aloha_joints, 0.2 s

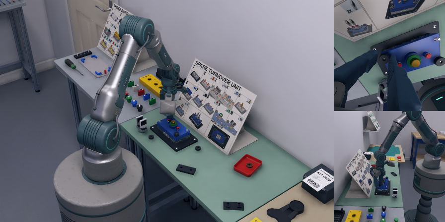R joints -13 39 108 0 33 -117, 540 118 933, -1 0 -100, -76 -65 1, 29. Torso joints 260. Base. Camera -745 -1081 2218, 59 56 -58, 68 -74 -2
[-0.228, 0.679, 1.890, 0.001, 0.576, -2.049, 0.33, 0.260, 0.000, 0.000, 0.000]

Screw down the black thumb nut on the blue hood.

[-0.220, 0.693, 1.872, -0.005, 0.579, -2.566, 0.33, 0.260, 0.000, 0.000, 0.000]
